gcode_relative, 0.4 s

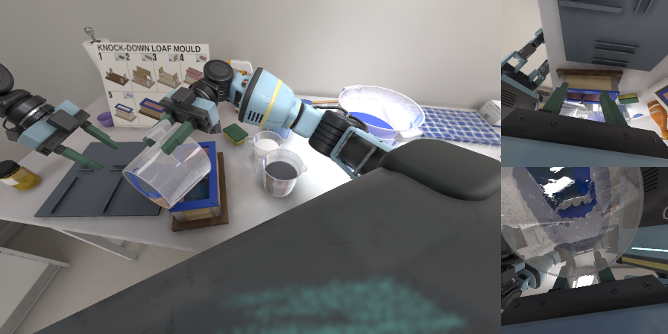R 418 15 265, -60 79 -13, -80 -60 0, 35. L 541 160 177, -28 -45 -85, 84 -54 1, 59. Base. Head -26 52. Camera 121 -33 504, 56 -27 -78, -44 -90 0

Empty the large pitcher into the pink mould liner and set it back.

T1 G91 G1 X8.7 Y-13.3 Z3.6 A4.6 B3.6 C0.6 S25.5
